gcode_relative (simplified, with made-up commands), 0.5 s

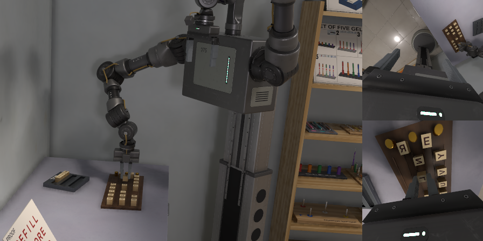R 265 -355 797, 0 0 -100, -80 60 0, 21. L 299 105 1378, 0 0 -100, 0 -100 0, 110. Camera 1383 1297 1562, -63 -74 -24, -77 63 8

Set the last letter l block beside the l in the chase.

T1 G91 G1 X72.5 Y-31.9 Z34.2 A-1.0 B-1.0 C-2.7 S0.0
